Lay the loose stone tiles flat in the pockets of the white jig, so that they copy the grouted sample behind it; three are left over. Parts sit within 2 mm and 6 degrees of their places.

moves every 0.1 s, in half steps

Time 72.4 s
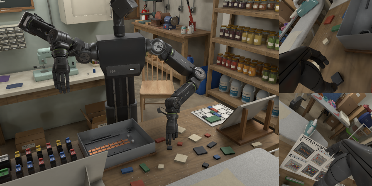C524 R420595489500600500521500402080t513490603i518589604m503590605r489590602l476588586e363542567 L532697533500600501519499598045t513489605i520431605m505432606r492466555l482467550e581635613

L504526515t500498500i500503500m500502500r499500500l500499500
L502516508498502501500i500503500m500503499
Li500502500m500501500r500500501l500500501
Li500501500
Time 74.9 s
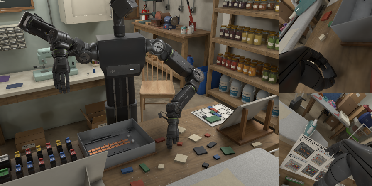C524 R420595489500600500521500402080t513490603i518589604m503590605r489590602l476588586e363542567 L533703533500600500519500598022t513478604i520443606m505443605r492466552l483467547e579638614

L499456502i499507498r500500498l500500498
L501472502m500507498r500500498l500500498
hold
Lm500506498r500500498l500499498
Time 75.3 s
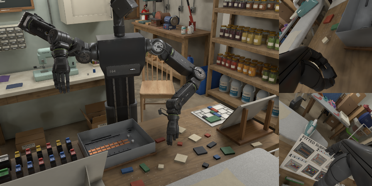C524 R420595489500600500521500402080t513490603i518589604m503590605r489590602l476588586e363542567 L533698533500600500519500598022t513478604i519443605m505443605r492466550l482467545e581636614

hold
hold
Lt500487497i500506499r500499499l500499499e493510504
L498498501e480526518
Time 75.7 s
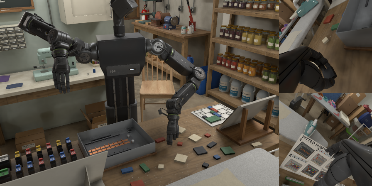C524 R420595489500600500521500402080t513490603i518589604m503590605r489590602l476588586e363542567 L533698533500600500519500598022t513478604i520443605m505443605r492466548l482466543e581636614

Le463544531
Li499506498r499499499l500499499e450556542
Le438562545
Le430564545
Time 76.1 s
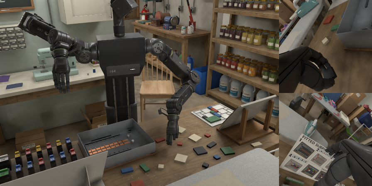C524 R420595489500600500521500402080t513490603i518589604m503590605r489590602l476588586e363542567 L532698533500600500519500598022t512478604i520444605m505443605r491465547l482465543e574643620

Le439550534
hold
hold
hold
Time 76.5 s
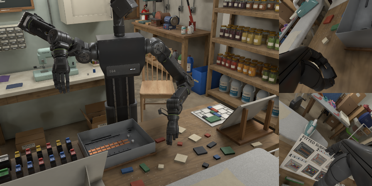C524 R420595489500600500521500402080t513490603i518589604m503590605r489590602l476588586e363542567 L532698533500600500519500598022t512478604i520444605m505443605r491465547l482465543e567649624

hold
L501500502
hold
L501498504500498500500
L507492509500496500500
L513486515500492500500
L526482526500484500500
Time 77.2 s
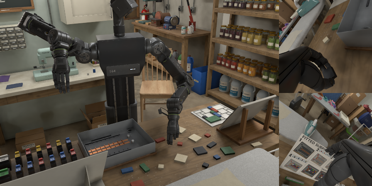C524 R420595489500600500521500402080t513490603i518589604m503590605r489590602l476588586e363542567 L533697533500600500517500598022t512478604i520444605m505443605r491465547l482465542e567649625

L541480540500476500500
L560482558500466500500
L575484572500458500500
L586488581499452498500
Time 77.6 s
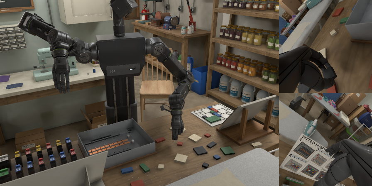C524 R420595489500600500521500402080t513490603i518589604m503590605r489590602l476588586e363542567 L541695541500600500502500600022t512478604i520444605m505443605r491465547l482465542e569646634

L589490587499450498500
L592492588499448498500
L592494588499448498500
L592494588499446498500
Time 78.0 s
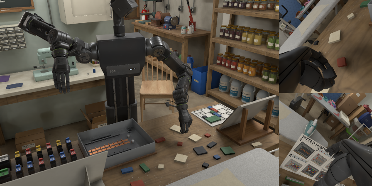C524 R420595489500600500521500402080t513490603i518589604m503590605r489590602l476588586e363542566 L555693554499600500475500597022t512478604i520444605m505443605r491465547l482465542e569639649

L592496588501446498500
L592498590502446499500t502487497r500499500
L592500590501448498500
L592500590501448498500
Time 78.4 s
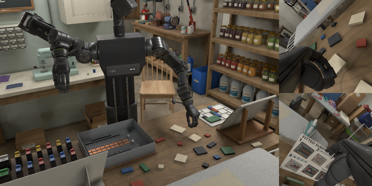C524 R420595489500600500521500402080t513490603i518589604m503590605r489590602l476588586e363542566 L569693567499600500449500586022t513478604i520443605m505443605r491464547l482465542e563635662

L592500590501446498500
L593502592499446498500
L593502592499446498500
L593502592499446498500
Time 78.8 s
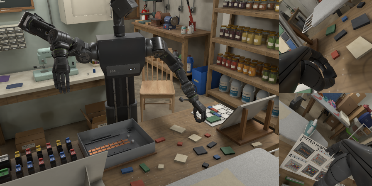C524 R420595489500600500521500402080t513490603i518589604m503590605r489590602l476588586e363542566 L584693581500600499427500568022t513478604i520443605m505443605r491464547l482465542e556632670

L592504590502446499500e466494526
L592504590502446499500e473496520
L592504590502448499500
L592506590501448498500
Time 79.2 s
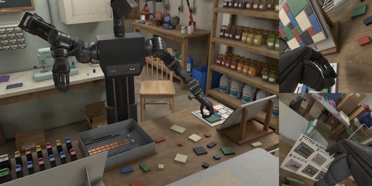C524 R420595489500600500521500402080t513490603i518589604m503590605r489590602l476588586e363542566 L598693595500600500411500545022t513478604i520443605m505443605r491464547l482465542e551631674

L592506590499446498500
L592506590499446498500
L592506590500446500500e498510494
L592506588502446499500e507510490
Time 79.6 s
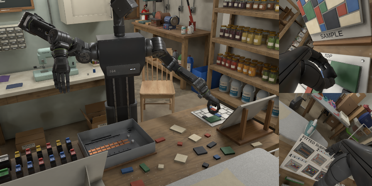C524 R420595489500600500521500402080t513490603i518589604m503590605r489590602l476588586e363542566 L613694608500600500402500518022t513478604i520443605m505443605r491464547l482465542e549633674

L592508588502446499500
L592508588502446499500
L592510588502448499500
L590512589499448498500
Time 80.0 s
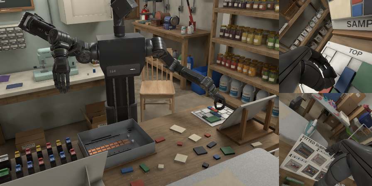C524 R420595489500600500521500402080t513490603i518589604m503590605r489590602l476588586e363542566 L627696622500600500400500490022t513478604i520443605m505443605r491464547l482465542e551634672

L588514587499448498500e532512468
L579514579499452498500
L567514566502460499500
L550516550502470499500
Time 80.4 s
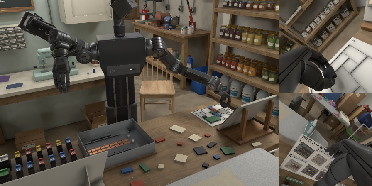C524 R421595489500600500521500402080t513490603i518589604m503590605r489590602l476588586e363542566 L640698634500600500406500465022t513478604i520443605m505443605r491464547l482465542e556636667

L535514534502478499500
L518510520
hold
L501502504
